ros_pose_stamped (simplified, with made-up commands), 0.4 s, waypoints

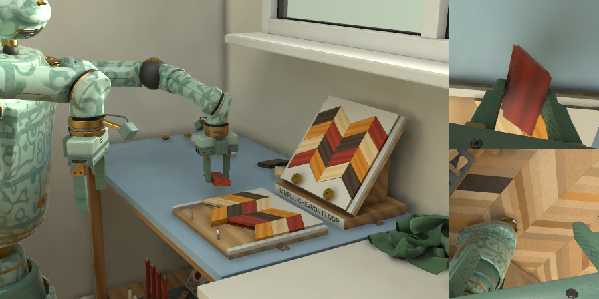R 417 -382 215, 0 0 -100, 0 -100 0, 110. L 604 150 71, 0 -1 -100, 90 44 0, 43. Base. Camera 760 -1437 628, -8 95 -29, 100 8 0
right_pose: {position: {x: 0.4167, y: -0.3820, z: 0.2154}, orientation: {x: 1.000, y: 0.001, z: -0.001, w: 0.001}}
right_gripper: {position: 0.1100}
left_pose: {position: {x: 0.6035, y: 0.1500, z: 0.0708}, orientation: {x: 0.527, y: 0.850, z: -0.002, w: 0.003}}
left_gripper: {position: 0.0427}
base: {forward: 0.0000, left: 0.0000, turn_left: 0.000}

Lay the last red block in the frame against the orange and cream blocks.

right_pose: {position: {x: 0.4166, y: -0.3820, z: 0.2154}, orientation: {x: 1.000, y: 0.001, z: 0.000, w: 0.001}}
left_pose: {position: {x: 0.5928, y: 0.1201, z: 0.0715}, orientation: {x: 0.734, y: 0.679, z: -0.003, w: 0.002}}
left_gripper: {position: 0.0297}
base: {forward: 0.0000, left: -0.0001, turn_left: 0.000}
